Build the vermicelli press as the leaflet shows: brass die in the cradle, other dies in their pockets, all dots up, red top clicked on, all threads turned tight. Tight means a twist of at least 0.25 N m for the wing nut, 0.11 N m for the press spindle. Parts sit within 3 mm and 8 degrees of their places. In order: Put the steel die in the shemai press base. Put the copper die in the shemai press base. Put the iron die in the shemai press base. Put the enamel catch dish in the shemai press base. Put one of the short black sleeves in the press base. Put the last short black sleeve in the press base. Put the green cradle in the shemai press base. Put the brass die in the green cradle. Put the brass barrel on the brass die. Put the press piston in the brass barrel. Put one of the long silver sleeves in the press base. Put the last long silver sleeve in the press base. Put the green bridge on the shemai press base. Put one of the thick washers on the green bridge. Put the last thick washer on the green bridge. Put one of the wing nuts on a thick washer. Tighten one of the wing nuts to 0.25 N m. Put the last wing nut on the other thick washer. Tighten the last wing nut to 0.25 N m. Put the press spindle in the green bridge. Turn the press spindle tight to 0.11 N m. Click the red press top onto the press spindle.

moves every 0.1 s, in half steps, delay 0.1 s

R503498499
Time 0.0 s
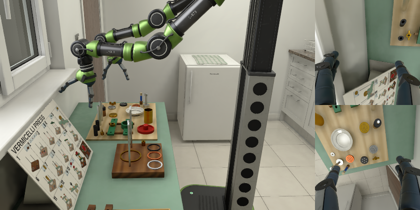C522 R439616654500600500401500512126t500425646i512574647m488574647e502530650 L408612553453588506587547490126t500575645i512426647m488423645e505548541

Lm500484491
hold
Lm500485492
Lm500486492
Lm500487492
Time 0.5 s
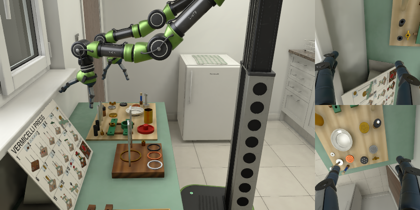C522 R439616654500600500401500512126t500425646i512574647m488574647e502530650 L409612553453588505587548490126t500575645i512426647m488422645e506549541

Lm500487493
Lm500488493
Lm500488494
Rt500501500i500499500m500499500 Lm500489494
R501502510498496503500t500509500i500491500m500491500 L495494493501500507500
R494506527494492510500t500512500i500488500m500488500 L494488485503498515500m500489495
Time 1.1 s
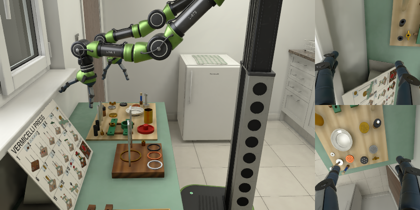C522 R438616654500600500401500512126t500426646i512573647m488573647e502530650 L408612553452588505587548490126t500575645i512426647m488423645e506549541

R487514555488482521500t500511499i500489499m500489499 L498474467503494531500m500489495
R482518584482472531500t500510499i500490499m500490499 L505454450505490549500m500490495
R486520609481462538500t500511500i500489500m500489500 L519432437503488559500m500490495
R491518626483456543500t500512500i500488500m500488500 L540414433504488562500m500502501
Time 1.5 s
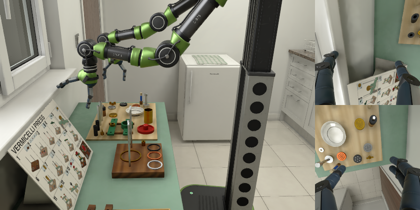C522 R435619664488599491401488501099t500441645i512557646m488557646e505534654 L407607547436577505577564494126t500575645i512426647m488416642e514556539

R505516634488452541500t500512500i500488499m500488499 L557400436502488561500m500509504
R516512638493448540500t500512495i500488494m500488494 L571394439502490557500m500510505
R531508637500446537500t500512490i500488490m500488490 L579396446501490551500
R542506632505446532500t500507499i500495500m500495500 L584400449499490546500
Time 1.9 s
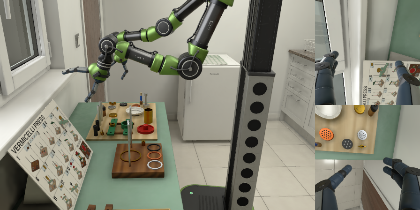C522 R435622686469593478410464475068t500457643i512541643m488541643e514542665 L416590536414551502551586499126t500575645i512426647m488424646e536568534

R554504627510446526500t500517497i500488498m500488498 L591410448499488538500
R564502623515448522500t500503498i500498499m500498499 L599420446498488531500m500501500
R574502618518450517500t500513494i500490495m500490495 L606450443500486516500
R581502613520452514500t500520490i500485494m500485494 L608488439500484500500
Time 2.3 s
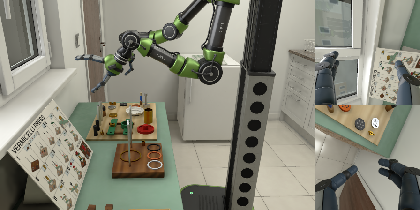C522 R444623708463589472429453447047t500468638i512532640m488532640e525549673 L431575527405532496532595501126t500575645i512426647m488426647e556573533

R587502607522452510500t500498499i500502499m500502499 L602532441502484485500
R591500602522454506500t500501495i500498496m500498496 L591568446502484471500
R594498597525456500500t500485498i500510496m500510496 L582590452505486464500
R598498595527458497500t500488501i500509500m500509500 L576600458508486458500
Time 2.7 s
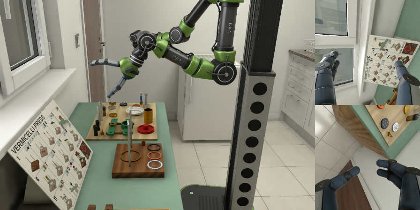C522 R458623727466590472450458425034t500475633i512527635m488527635e536555677 L448581518410541488541591505126t500575645i512426647m488426647e570573534

R601498589526460494500 L575600464508488457500
R606496585527462492500 L575594469508488458500
R608492582526464490500 L567580476506490464500
R611492579528466486500t500499500 L552558481506492473500
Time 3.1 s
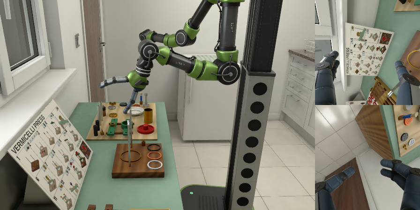C522 R476623742475595479468472409055t500464635i512536636m488536636e545559678 L460598512423562484561579513126t500575645i512426647m488426647e574573535

R612488577528466484500 L534536489504496481500
R613488573527468481500
R611486567525470480500 L506506497
R608484561525474480500
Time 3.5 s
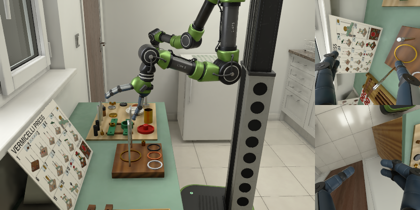C522 R495621756487599491485489402056t500463635i512536636m488536636e553563677 L466605510430570484568572516126t500575645i512426647m488426647e575573535

R593484550522478481500
R572484536516484484500
R544488520510490490500
R523494508
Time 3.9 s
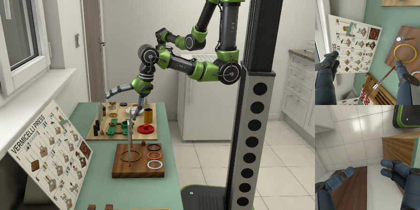C522 R510619764498600501497501400056t500463635i512536636m488536636e559565675 L466605510431570484568571516126t500575645i512426647m488426647e575573535

hold
R503498499
hold
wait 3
R502498497 L504500498
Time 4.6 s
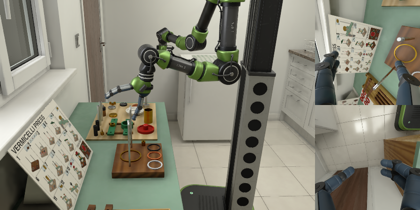C522 R512619765500600503499503400056t500463635i512536636m488536636e560566675 L466605510431570484568571516126t500575645i512426647m488426647e575573535

R503496495 L505500496
hold
hold
hold
R503498499
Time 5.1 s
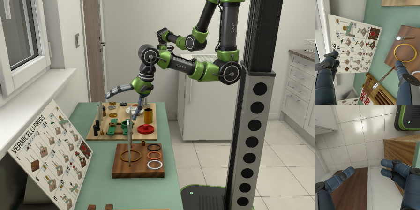C522 R512619765500600503499503400056t500463635i512536636m488536636e560566674 L466605510431570484568571516126t500575645i512426647m488426647e575573535

B499500503
B497499511
B495498522
L504498498 B493498532
B490497542
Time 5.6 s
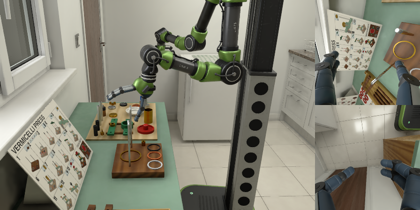C522 R507619763500600503502503400056t500463635i512536636m488536636e558566673 L470605506431570481568571518126t500575645i512426647m488426647e578573535

B487496551
B486496559
B485495566
B483494572
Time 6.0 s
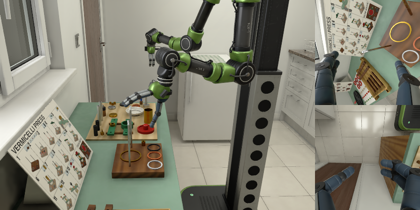C522 R487619749499600503517503401056t500463635i512536636m488536636e551566668 L489605489435570471564571528126t500575645i512426647m488426647e591573534

B482494576
B482494578
B482494579
B481494578
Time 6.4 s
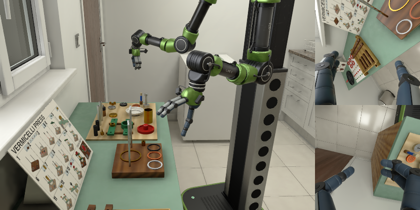C522 R461619722499600502539503408056t500463635i512536636m488536636e541566658 L521605470443570457556571542126t500575645i512426647m488426647e611573536

B482494576
B483494572
B484495567
B486495560
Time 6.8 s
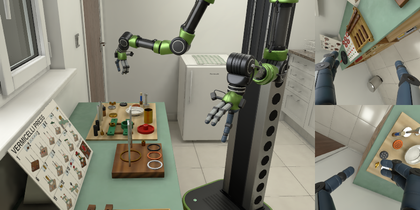C522 R441618690498600502559503419056t500463635i512536636m488536636e534566646 L558605458454570445545571553126t500575645i512426647m488426647e629573543

B488496552
B490497543
B492498534
R503498499500500500500 B494498524
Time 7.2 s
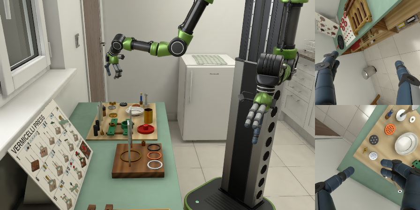C522 R432619665498600502571503430056t500463635i512536636m488536636e531566637 L585605455464570439536571560126t500575645i512426647m488426647e641573551

B497499513
hold
hold
hold
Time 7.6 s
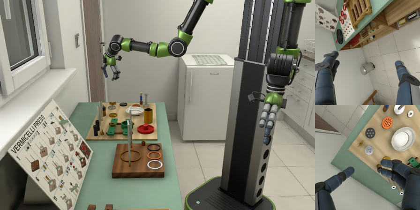C522 R430619657498600502574503433056t500463635i512536636m488536636e530566634 L593605455467570437533571562126t500575645i512426647m488426647e645573553

hold
hold
hold
R502506501e498508499 L503508499e499508497
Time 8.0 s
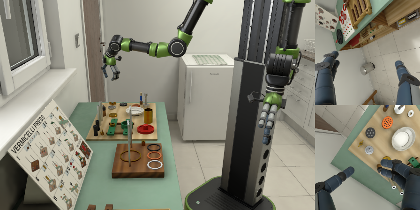C522 R430619657498600502574503433056t500463635i512536636m488536636e530566634 L592605455467570437533571562126t500575645i512426647m488426647e645573553

R503522499e498524499 L503524499e499524497
R503540499e498540499 L502542501e500540500
R503556499e500550500 L502558501e502550501
R502562501e500552500 L502562501e502552501
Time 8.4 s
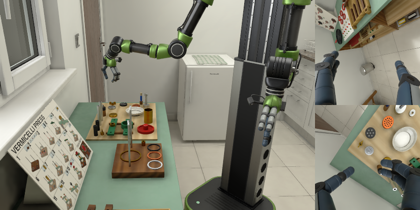C522 R430622657498600502574503433056t500463635i512536636m488536636e530569634 L592608455467570437533571562126t500575645i512426647m488426647e645576553

R502556501e500552500 L503558499e500552500
R502552501e498552499 L503552499e500552500
R503548499e498552499 L504550500e498552499
R503550499e500552500 L502552501e500552500
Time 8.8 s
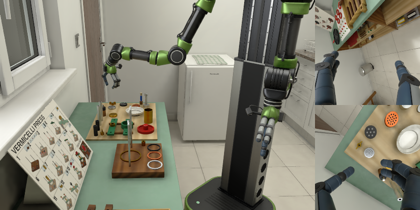C522 R430632657498600502574503433056t500463635i512536636m488536636e530578634 L592619455467570437533571562126t500575645i512426647m488426647e645585554

R503546499e500552500 L502548501e498552499
R502538501e498552499 L502540501e498552496
Re498536499 Le498536496
hold
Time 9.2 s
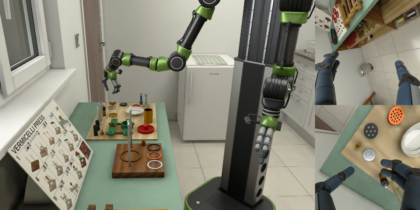C522 R430641657498600502574503433056t500463635i512536636m488536636e530587634 L592627455467570437533571562126t500575645i512426647m488426647e645594554

hold
hold
hold
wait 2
R504516498
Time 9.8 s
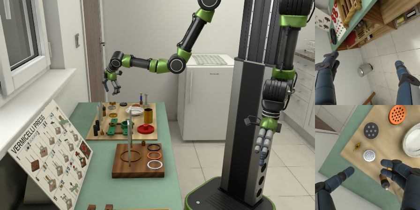C522 R430642657498600502574503433056t500463635i512536636m488536636e530589634 L592628455467570437533571562126t500575645i512426647m488426647e645596553

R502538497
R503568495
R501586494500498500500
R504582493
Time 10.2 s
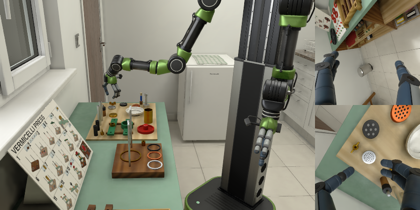C522 R430649657498600502574502433056t500463635i512536636m488536636e530589634 L592628455467570437533571562126t500575645i512426647m488426647e645596553

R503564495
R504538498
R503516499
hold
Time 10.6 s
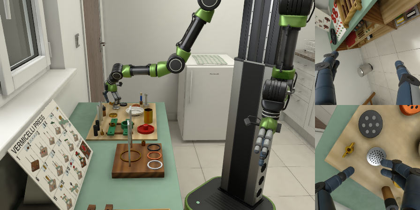C522 R430660656499600502575502434056t500463635i512536636m488536636e529588634 L592628455467570437533571562126t500575645i512426647m488426647e645596553

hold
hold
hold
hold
